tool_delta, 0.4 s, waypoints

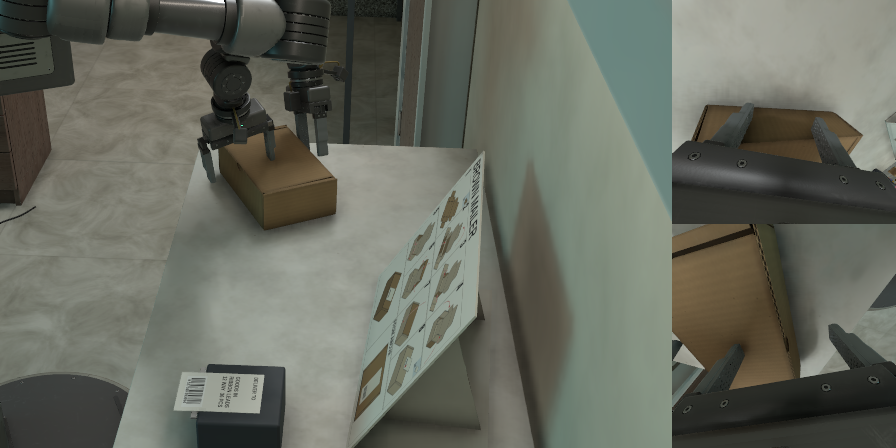R -151 931 1643, 9 98 20, -88 17 -44, 110. L -18 944 1739, 12 94 -32, 42 -34 -84, 76. Base. Camera 1010, 2 54 84, 100 -3 0

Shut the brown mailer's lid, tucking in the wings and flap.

R500500502500500500501 L500500500 B500500500
